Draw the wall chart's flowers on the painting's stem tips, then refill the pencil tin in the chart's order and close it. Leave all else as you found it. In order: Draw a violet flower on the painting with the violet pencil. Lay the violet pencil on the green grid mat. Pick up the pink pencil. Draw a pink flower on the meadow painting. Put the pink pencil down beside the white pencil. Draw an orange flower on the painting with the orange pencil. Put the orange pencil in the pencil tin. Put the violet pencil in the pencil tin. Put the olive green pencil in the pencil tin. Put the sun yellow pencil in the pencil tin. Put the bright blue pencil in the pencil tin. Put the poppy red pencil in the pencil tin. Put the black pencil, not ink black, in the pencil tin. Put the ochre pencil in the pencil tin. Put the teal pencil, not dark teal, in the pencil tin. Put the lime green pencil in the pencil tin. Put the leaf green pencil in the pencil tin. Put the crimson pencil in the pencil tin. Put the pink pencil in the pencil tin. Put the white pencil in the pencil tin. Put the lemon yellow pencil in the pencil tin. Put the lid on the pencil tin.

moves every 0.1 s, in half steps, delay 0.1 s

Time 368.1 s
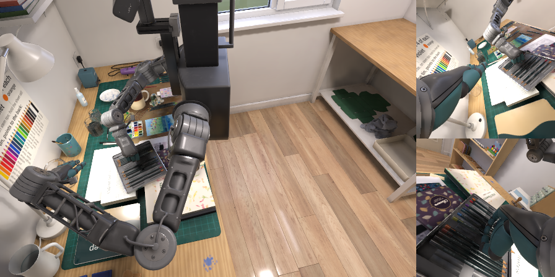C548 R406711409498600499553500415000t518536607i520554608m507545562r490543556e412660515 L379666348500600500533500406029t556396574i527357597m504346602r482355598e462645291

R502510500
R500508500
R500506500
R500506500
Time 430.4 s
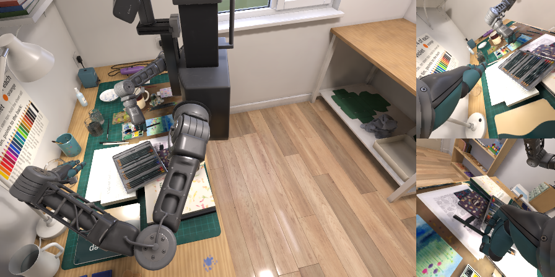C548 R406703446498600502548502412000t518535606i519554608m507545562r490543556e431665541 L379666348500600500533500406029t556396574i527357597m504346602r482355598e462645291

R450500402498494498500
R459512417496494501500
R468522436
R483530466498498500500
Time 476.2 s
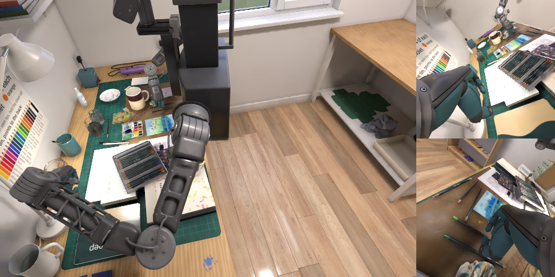C548 R421720517497599513527513405006t517532606i518562608m506543574r490540566e477624574 L378668348501600500533500406005t518468606i518438608m506457574r490460566e460653294

R499512496496508499500
R502510498496506501500
R502510498496506501500
R502510498
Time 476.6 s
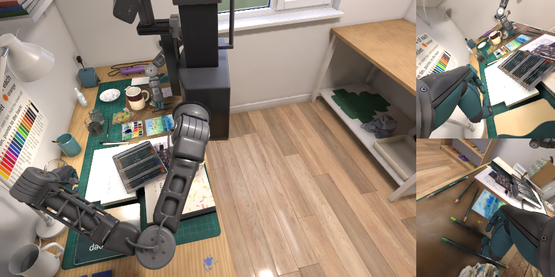C548 R421722516497600510522510403006t517532606i518562608m506543574r490540566e477624574 L378668348501600500533500406005t518468606i518438608m506457574r490460566e460653294

R500510498498504498500
R500510498
R500512500500500500500
R500512500
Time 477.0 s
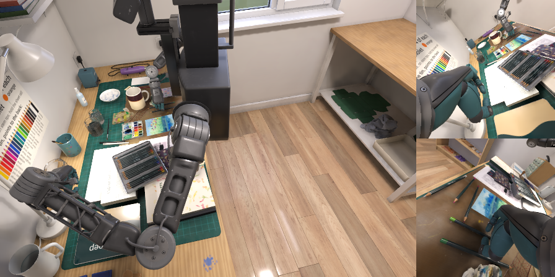C548 R421725515498600509521509403006t517532606i518562608m506543574r490540566e477626574 L378668348501600500533500406005t518468606i518438608m506457574r490460566e460653294

R500510500
R500510500
R500512500
R500512500
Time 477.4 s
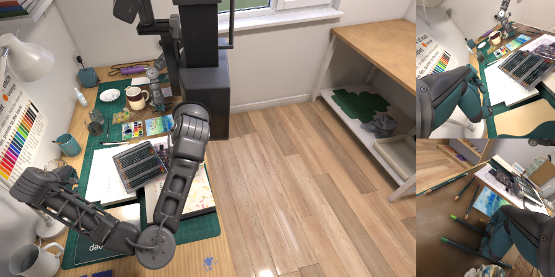C548 R421727515498600509521509403006t517532606i518562608m506543574r490540566e477628573 L378668348501600500533500406005t518468606i518438608m506457574r490460566e460653294

R500510500
R500500500
hold
hold
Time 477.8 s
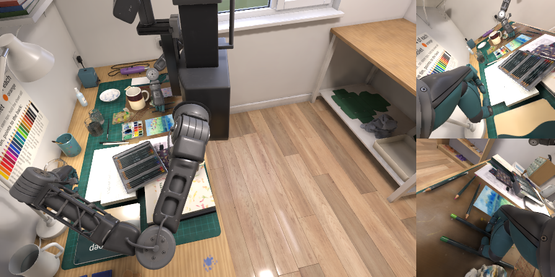C548 R421727515498600509521509403006t517532606i518562607m506543574r490540566e477629573 L378668348501600500533500406005t518468606i518438608m506457574r490460566e460653294

hold
hold
Ri499500501
Rt500502500i500498501
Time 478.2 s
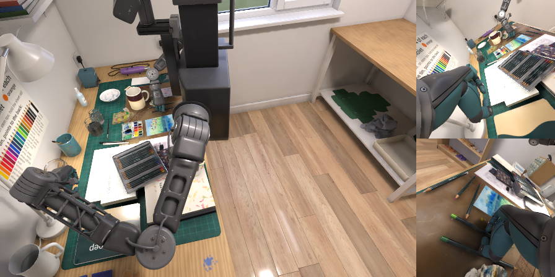C548 R421727515498600509521509403006t517532606i518562607m506543574r490540566e477629573 L378668348501600500533500406005t518468606i518438608m506457574r490460566e460653294

R500502498t500505500i500496501
R501504496i500495500
R501504496i500495500
Ri500495500
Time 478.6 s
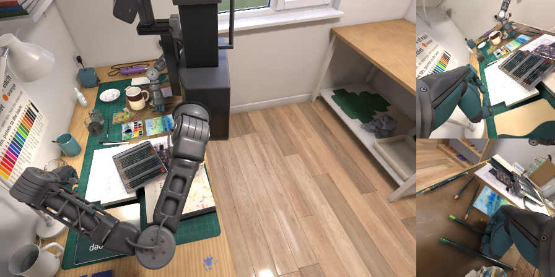C548 R421727514498600509521509403000t517536606i519557607m506543574r490540566e477629573 L378668348501600500533500406005t518468606i518438608m506457574r490460566e460653294

Rt500501500i500496501
Rt500498499i500499500
Rt501501498i501498498m500500498r500500498
Rt501504497i501496497m500500497r500500497
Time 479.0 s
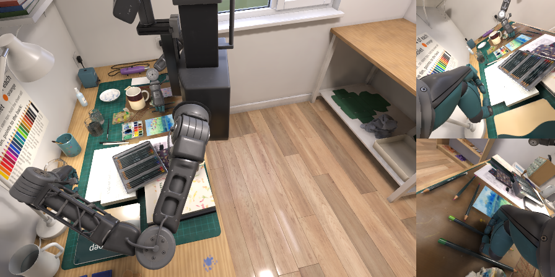C548 R421727515498600509521509403000t518535606i519555607m507543573r490540565e477629573 L378668348501600500533500406005t518468606i518438608m506457574r490460566e460653294

Rm500500497r500500497
R500490500t500506498i500495498m500500497r500500497
R500474500m500500497r500500497
R498456484i501495498m500500497r500500497
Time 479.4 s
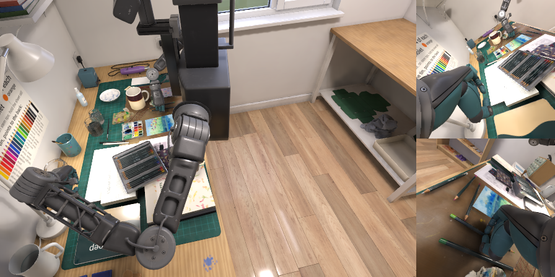C548 R421725515498600509521509403000t518536606i519555608m507543570r490540561e477627573 L378668348501600500533500406005t518468606i518438608m506457574r490460566e460653294

R496446460498496500500i501494497m500500497r500500497
R492450433498494500500m500500497r500501497
R488460411498492498500
R486470399498490498500m500500497r500501498
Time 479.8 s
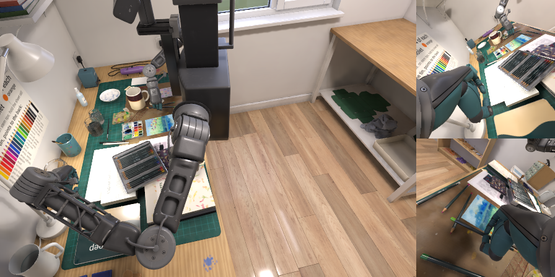C548 R419714499498600508526508404000t518536606i519554608m507544566r490541558e475632573 L378668348501600500533500406005t518468606i518438608m506457574r490460566e460653294

R488478397496490499500
R488482397496492501500
R488482399498492500500m500501499r500501499
R486484397498490498500
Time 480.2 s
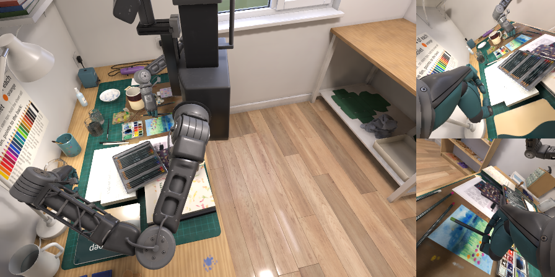C548 R417710481497600506531507405000t518536606i519554608m507544564r490542556e466655567 L378668348501600500533500406005t518468606i518438608m506457574r490460566e459653294

R486486397496490499500
R488486397496490501500
R488486397498490500500
R488486397498490498500
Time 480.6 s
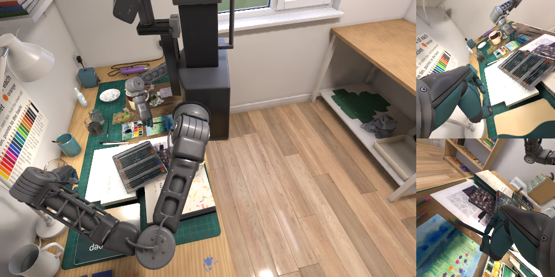C548 R414707459497600504538505408000t518536606i519554608m507544563r490543556e451672552 L378668348501600500533500406005t518468606i518438608m506457574r490460566e459653294

R486486397496492499500
R488486399496492501500
R488488399498490500500
R488488397498490500500
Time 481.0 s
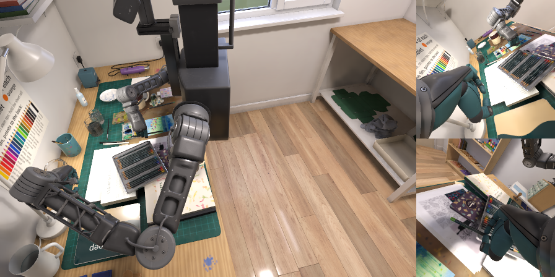C548 R411704434498600502545503411000t518536606i519554608m507544563r490543556e437679533 L378668348501600500533500406005t518468606i518438608m506457574r490460566e459653294

R486490397496490499500
R488494397496492499500
R488496399498492498500
R488506411498492500500
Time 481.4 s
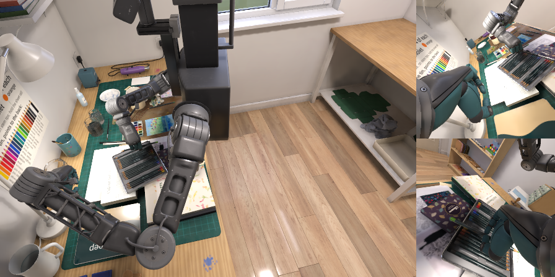C548 R408703415499600501550501414000t518536606i519554608m507544563r490543556e426681513 L378668348501600500533500406005t518468606i518438608m506457574r490460566e459653294

R491518429498494500500
R496526458498496500500
R500528484
R500522498
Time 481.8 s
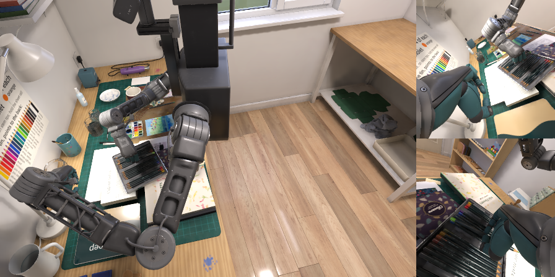C548 R407707405499600500553500415000t518536606i519554608m507544563r490543556e424682504 L378668348501600500533500406005t518468606i518438608m506457574r490460566e459653294

hold
hold
hold
Rt500505498i501494495r500501500
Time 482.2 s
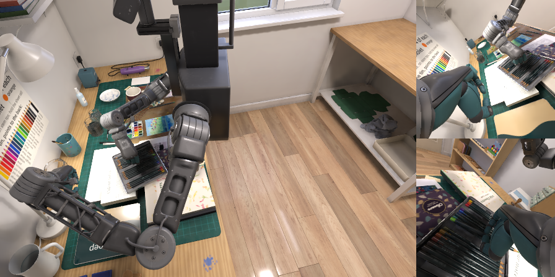C548 R407709405499600500553500415000t518536606i519554608m507544563r490543556e424682504 L378668348501600500533500406005t518468606i518438608m506457574r490460566e460653294

R500504500
R500508500
R500510500
R500510500498500500500
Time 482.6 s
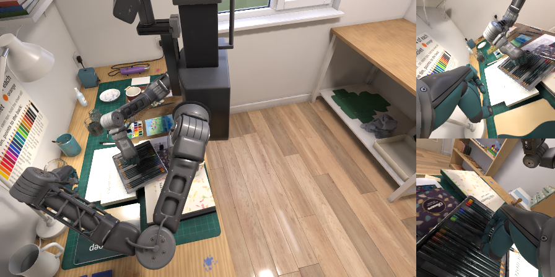C548 R407710405499600500553500415000t518536606i519554607m507544563r490543556e425683504 L378668348501600500533500406005t518468606i518438608m506457574r490460566e460653294

R500510500
R500510500
R498508500
R498508500
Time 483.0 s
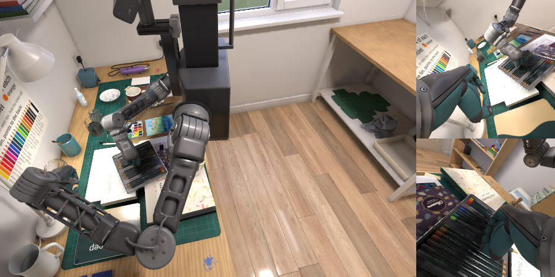C548 R407712405499600499553500415000t517536606i519554607m507544563r490543556e426683504 L378668348501600500533500406005t518468606i518438608m506457574r490460566e460653294

R500506500
R502506500
R500508500
R500508500
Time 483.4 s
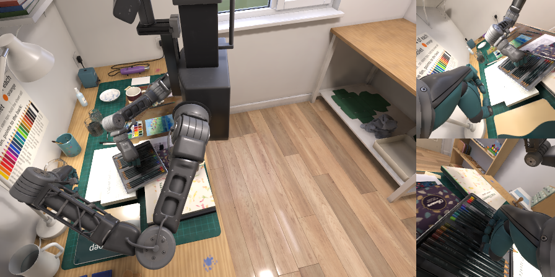C548 R407713405499600499553500415000t517536606i519554607m507544563r490543556e426684504 L378668348501600500533500406005t518468606i518438608m506457574r490460566e460653294

R500508500
R500508500
R500508500
R500506502
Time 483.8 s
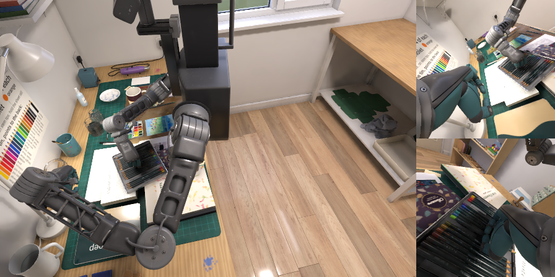C548 R407715405499600499553500415000t517536606i519554607m507544563r490543556e426684504 L378668348501600500533500406005t518468606i518438608m506457574r490460566e460653294

R500500500
hold
R500500500
hold
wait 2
